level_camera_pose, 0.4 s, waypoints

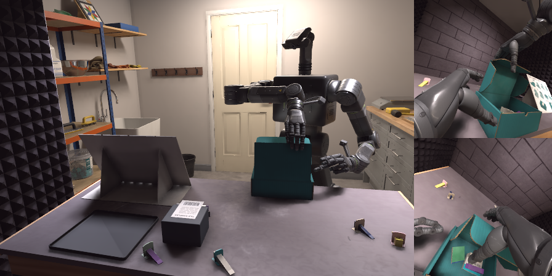R 343 308 1067, -4 99 -14, -24 -14 -96, 96, tips 16 -12 123, 21 106 124, 4 106 125, -13 107 122, -28 105 102. L 445 412 1106, -97 23 -8, 8 60 80, 96, tips 15 12 123, 24 -106 124, 6 -106 126, -10 -40 66, -21 -40 59. Base. Camera 1414, -1 24 97, 100 4 0
R586577517496599486476486404096t500500500i500500500m500500500r500500500l500500500 L611603527403523492508560580096t500500500i500500500m500500500r500500500l500500500 B500500500

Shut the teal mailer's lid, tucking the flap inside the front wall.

R586577517497599486476486404096 L605604527403523491507560580096
